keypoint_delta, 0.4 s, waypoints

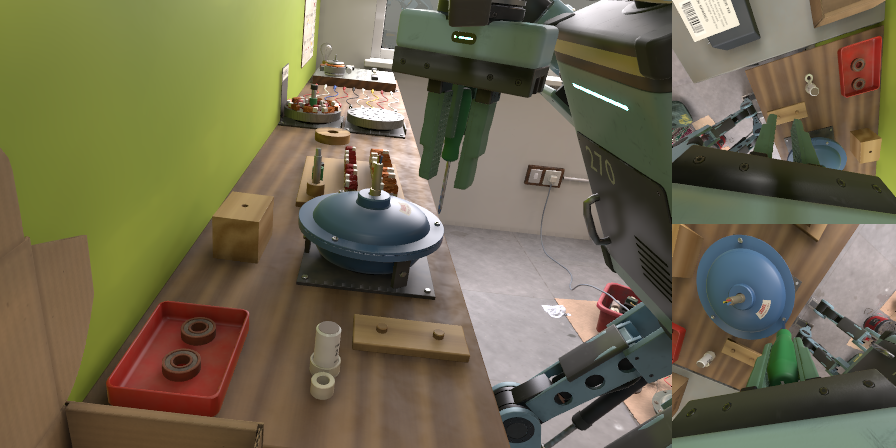R 186 160 713, 0 100 0, 75 0 66, 27. L 108 129 416, -1 100 1, -84 -1 55, 22. Base. Camera 387, 4 42 91, 100 -9 0

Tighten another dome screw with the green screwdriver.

R500488500536500511464500489 L499500500501500501501499501 B499500500
